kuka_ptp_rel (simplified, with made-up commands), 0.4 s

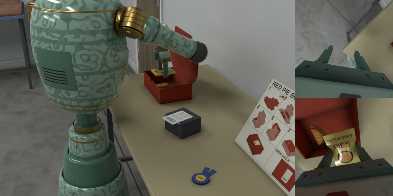R joints 55 41 -66 111 101 -119 147, 411 -183 927, 1 0 -100, -70 -71 -1, 69. L joints 92 34 -108 65 120 -85 40, 572 276 947, 0 1 -100, -27 -96 -1, 67. Torso joints 391. Base. Camera -1201 -994 1638, 79 44 -43, 48 -88 -2

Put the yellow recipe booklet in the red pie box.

R: PTP_REL {A1 -1.07, A2 -0.74, A3 1.47, A4 -4.80, A5 -2.29, A6 2.05, A7 -5.57}
R: GRIP(67.6)
L: PTP_REL {A1 0.05, A2 -0.13, A3 -0.04, A4 0.00, A5 0.01, A6 -0.06, A7 0.16}
